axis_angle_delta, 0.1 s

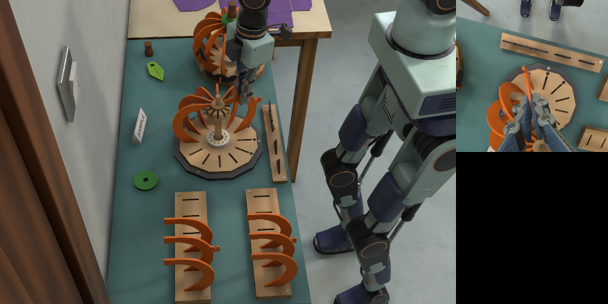R 419 -28 938, 7 1 -100, -37 93 -2, 3. Base. Camera 641 892 1848, -13 -63 -76, -98 19 1

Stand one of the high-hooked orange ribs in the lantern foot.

rotation: 0.07 0.95 0.30 0.1; gripper: 1.4
base: 0.0 0.0 0.0
